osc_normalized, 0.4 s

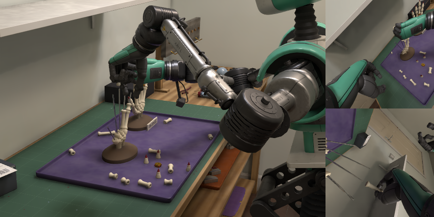R 599 56 285, 98 -21 1, 21 98 0, 0, tips 15 36 124, 16 57 126, 6 45 62, -10 42 56, -22 41 51. L 460 300 304, 0 -1 -100, -94 33 0, 10, tips 15 -29 125, 15 -65 126, 6 -43 74, -10 -41 66, -22 -39 60. Base. Camera -6 1385 644, 31 -90 -31, -94 -34 3

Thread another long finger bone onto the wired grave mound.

[-0.005, -0.011, -0.052, 0.060, -0.005, 0.001, 1.00, 0.000, 0.000, 0.000, 0.000, 0.000, 0.000, 0.000, 0.000, 0.000, 0.000, 0.000, 0.000, 0.000, 0.000, 0.000, 0.000, 0.000, 0.000, 0.000, 0.000, 0.000, 0.78, 0.000, 0.000, 0.000, 0.000, 0.000, 0.000, 0.000, 0.000, 0.000, 0.000, 0.000, 0.000, 0.000, 0.000, 0.000, 0.000, 0.000, 0.000]
